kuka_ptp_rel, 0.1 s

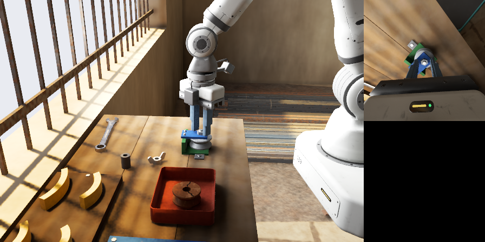R joints 11 12 131 0 37 131, 429 -75 57, 0 0 -100, -61 79 0, 30. Torso joints 341. Camera 551 766 456, -8 -91 -41, -100 9 -1

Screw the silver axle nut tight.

PTP_REL {A1 0.00, A2 -1.41, A3 -0.71, A4 0.02, A5 2.20, A6 -0.04}
GRIP(60.3)
